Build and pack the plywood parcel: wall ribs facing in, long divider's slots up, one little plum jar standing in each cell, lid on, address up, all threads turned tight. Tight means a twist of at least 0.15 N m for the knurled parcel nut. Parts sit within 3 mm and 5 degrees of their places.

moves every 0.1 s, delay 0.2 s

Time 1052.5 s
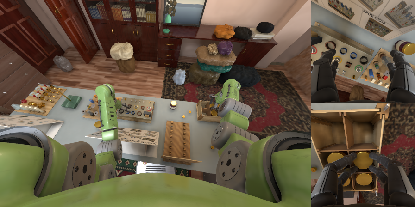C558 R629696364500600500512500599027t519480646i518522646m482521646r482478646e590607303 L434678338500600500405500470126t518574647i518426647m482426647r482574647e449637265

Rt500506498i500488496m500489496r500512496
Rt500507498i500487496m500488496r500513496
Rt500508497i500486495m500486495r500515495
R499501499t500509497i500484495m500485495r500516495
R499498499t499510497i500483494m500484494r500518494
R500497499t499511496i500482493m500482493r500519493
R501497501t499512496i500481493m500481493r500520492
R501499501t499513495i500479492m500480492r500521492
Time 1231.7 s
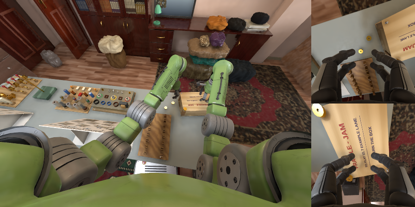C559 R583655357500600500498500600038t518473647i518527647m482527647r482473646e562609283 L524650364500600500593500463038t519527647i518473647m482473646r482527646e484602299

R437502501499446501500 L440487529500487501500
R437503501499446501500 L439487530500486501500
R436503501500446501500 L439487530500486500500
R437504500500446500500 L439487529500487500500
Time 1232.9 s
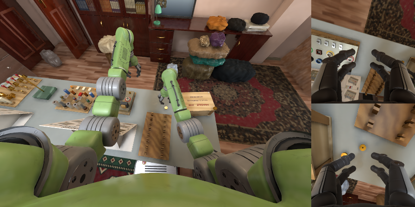C559 R523674358500600499403500475038t518473647i518527647m482527647r482473646e542623284 L462636395501600500599499510038t519527647i518473647m482473646r482527646e458586318

R502514499
R501505499501500500500
R501502499 L500500499500499500500
hold
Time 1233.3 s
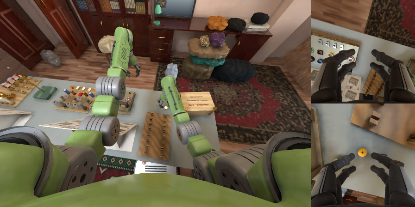C559 R523683358500600499403500475038t518473647i518527647m482527647r482473646e542626284 L462635395500600500599500510038t519527647i518473647m482473646r482527646e458587318

hold
hold
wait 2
L501501498
hold
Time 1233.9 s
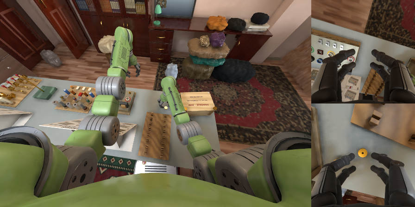C559 R523683358500600500403500475038t518473647i518527647m482527647r482473646e542626283 L462635395500600500599500511038t519527647i518473647m482473646r482527646e458586319

L501501498
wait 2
R501508498500495500500
R500516497501491500500
R500515497501492500500
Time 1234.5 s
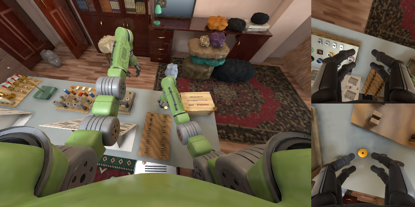C559 R523683358500600500403500475038t518473647i518527647m482527647r482473646e542626283 L462635395500600500599500511038t519527647i518473647m482473646r482527646e458587318

R500508499
hold
hold
hold
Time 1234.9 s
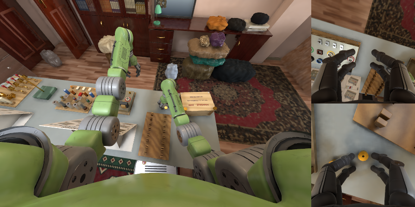C558 R523688358500600501406500466038t518473647i518527646m482527646r482473646e542628283 L462635395500600500599500511038t519527647i518473647m482473646r482527646e458587319

R501501498t500503500i500498500m500498500r500502500
R500500498t500509500i500492500m500492500r500508500
Rt500512500i500488500m500488500r500512500
R500500499500500500500t500511500i500488500m500488500r500512500
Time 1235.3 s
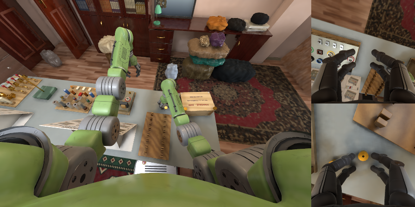C559 R523687358500600500406500466033t518477647i518525646m482525646r482475646e542628282 L462636395500600500599500511038t519527647i518473647m482473646r482527646e458587319

Rt500505500i500495500m500495500r500505500
R501499499t500502499i500498499r500502500
R501493499t500507497i500491497m500495498r500505498
R500483499t500512495i500483494m500488495r500512495
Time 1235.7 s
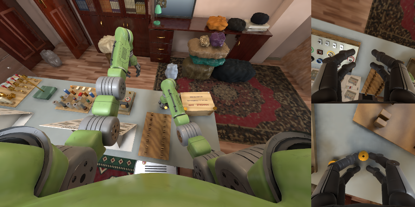C558 R523687358500600500406500466021t518483648i518520648m482515647r482485647e542628282 L462635395500600500599500511038t519527647i518473647m482473646r482527646e458587319

R500468499t500514494i500479491m500483492r500516492
R500455499m500488494r500512494
R502447500500497500500t500514495i500479492r500508497
R504447502499492500500m500492497
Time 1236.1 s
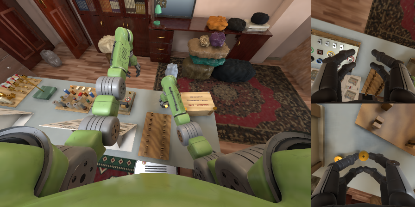C559 R523678358500600501406500466018t518484647i518518647m482506643r482494642e542626282 L462635395500600500599500511038t519527647i518473647m482473646r482527646e458587318

R511458505499480500500
R518473509499468500500
R525486513499457499500
R528494515500449499500
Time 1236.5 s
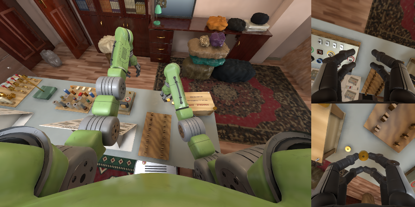C558 R526659359500600501414500449018t518484647i518518647m482506643r482494643e543617285 L462635395500600500599500511038t519527647i518473647m482473646r482527646e458587319

R530497515500446500500i500481493m500493497r500507497e510497516
R529497514500446500500e511494515
R529498514501448500500t500513495m500494497r500506497
R526501513501452500500i500481493
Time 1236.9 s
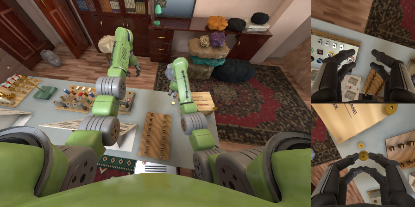C559 R539656366500600500478499403018t518485647i518519647m482506643r482494643e547615292 L462636395500600500599500511038t519527647i518473647m482473646r482527646e458587318

R520504509501463499500i500482493e507500510
R513508505501475499500t500512495
R507508502501487499500
R502506500
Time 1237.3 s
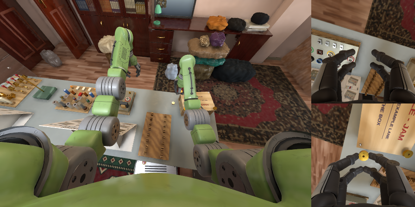C559 R547657371500600500531500405018t518485647i518519647m482506643r482494643e550616296 L462636395500600500599500511038t519527647i518473647m482473646r482527646e458587318

hold
hold
hold
R500501499
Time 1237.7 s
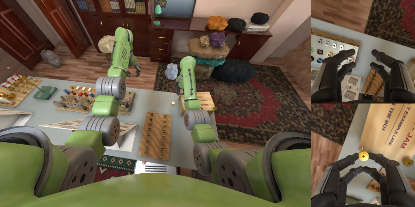C559 R548659371500600500535500406018t518484647i518519647m482506643r482494643e551617296 L462636395500600500599500511038t519527647i518473647m482473646r482527646e458587318

R501501499500497500500
R506503500500481500500
R511505500500465500500
R510506499500467500500
R505506498500479500500
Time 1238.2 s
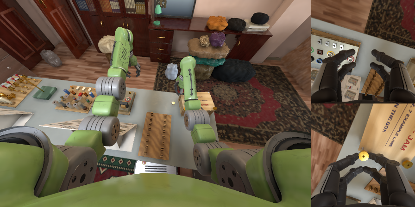C559 R549659371500600500545500411018t518484647i518519647m482506643r482494643e551618296 L462636395500600500599500511038t519527647i518473647m482473646r482527646e458587318

R501505498500490500500
R500503498
hold
R500501499
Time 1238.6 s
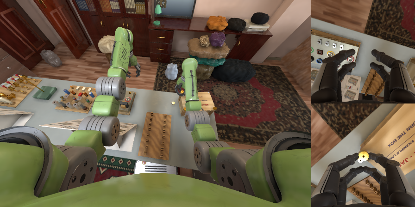C559 R551662371500600500573500431018t518484647i518519647m482506643r482494643e552620296 L462636395500600500599500511038t519527647i518473647m482473646r482527646e458587318

hold
hold
hold
hold
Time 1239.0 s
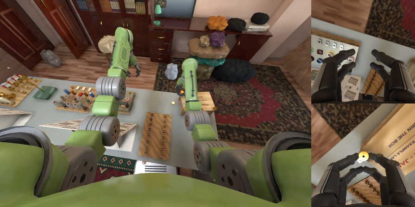C559 R552662371500600500572500431018t518484647i518519647m482506643r482494643e552621296 L462636395500600500599500511038t519527647i518473647m482473646r482527646e458587318

R500501499
hold
R500502499
R500502499
R500503499
R500503499
R500504499
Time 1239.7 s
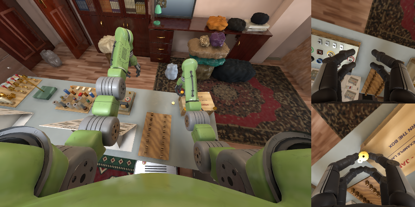C559 R552662371500600500572500431018t518484647i518519647m482506643r482494643e552621296 L462636395500600500599500511038t519527647i518473647m482473646r482527646e458587318

R500503499
hold
hold
hold
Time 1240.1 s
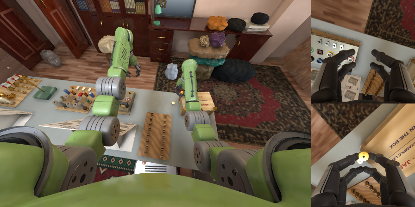C559 R552663371500600500572500431018t518485647i518519647m482506643r482494643e552621296 L462636395500600500599500511038t519527647i518473647m482473646r482527646e458587318

R498501502500525500500
R497501506500550500500
R497501508500562501500
R499501508500562500500t500513495i500481493m500493497r500507497
